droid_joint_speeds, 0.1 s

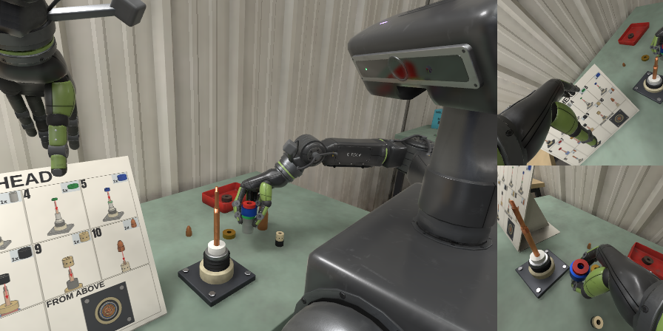R joints 100 63 -92 122 -87 48 -131, 423 -115 89, -18 46 -87, 93 36 0, 19, tips 15 29 124, 24 62 125, 7 64 125, -10 41 57, -22 41 52. L joints -22 124 64 101 116 -80 24, 411 244 318, 2 0 -100, -94 34 -1, 96, tips 15 12 123, 21 -106 124, 4 -106 125, -13 -107 122, -28 -104 102. Torso joints 227. Base. Camera -25 335 429, 68 -67 -30, -70 -72 3

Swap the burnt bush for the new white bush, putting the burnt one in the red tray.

[0.26, -0.16, 0.13, -0.13, 0.38, 0.22, -0.05, 0.95, 0.009, 0.004, 0.002, 0.000, 0.000, 0.000, 0.000, 0.000, 0.000, 0.000, 0.000, 0.000, 0.000, 0.000, 0.000, 0.00, 0.00, 0.00, 0.01, 0.00, 0.00, 0.00, 0.00, 0.000, 0.000, 0.000, 0.000, 0.000, 0.000, 0.000, 0.000, 0.000, 0.000, 0.000, 0.000, 0.000, 0.000, 0.000, 0.002, 0.000, 0.000, 0.00]
